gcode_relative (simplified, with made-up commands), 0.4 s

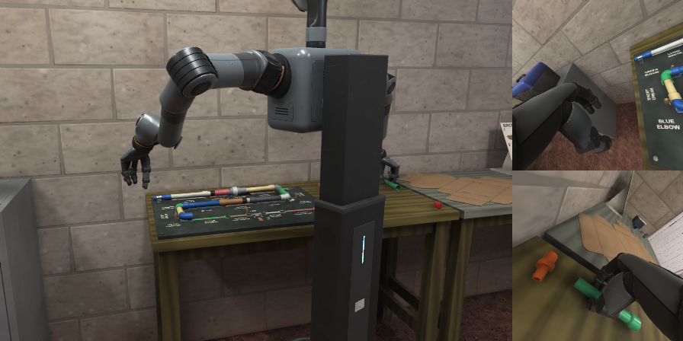R 246 -752 16, 0 0 -100, -46 -89 0, 17, tips 17 25 123, 25 59 125, 6 59 124, -13 40 67. L 385 456 184, 0 1 -100, -99 -14 0, 56, tips 16 -11 123, 27 -83 124, 6 -83 124, -13 -40 67. Base. Camera -902 1036 543, 75 -62 -23, -64 -77 0

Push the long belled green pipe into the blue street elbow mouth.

T1 G91 G1 X0.5 Y1.6 Z7.7 A0.0 B0.0 C0.0 S0.2
T1 M100 (thumb) 3.4 31.8 -11.6
T1 M100 (index) -1.2 -13.0 -5.9
T1 M100 (middle) 0.0 -14.1 -6.9
T1 M100 (ring) 0.0 0.0 -3.1
T2 G91 G1 X0.0 Y0.0 Z0.0 A0.0 B0.0 C0.0 S56.4
